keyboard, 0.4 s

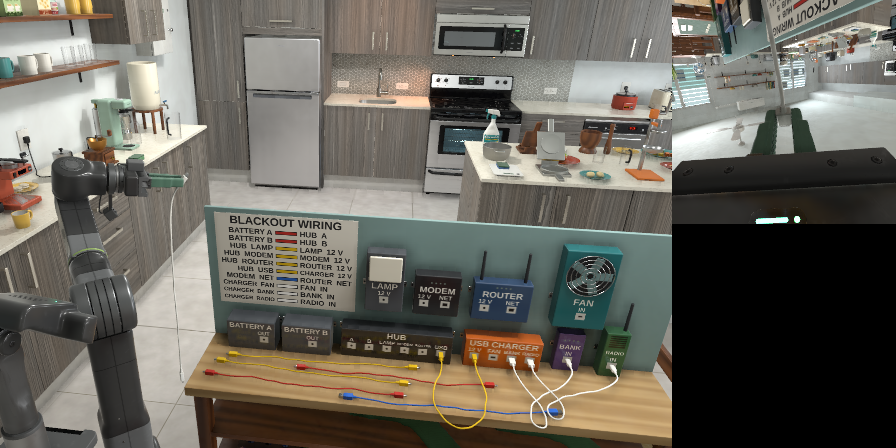R -371 392 1146, 88 17 45, -45 0 89, 16. Base. Camera 983, 1 40 92, 100 -2 0

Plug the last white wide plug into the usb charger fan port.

> d1 x16 B -1 -123 0.0
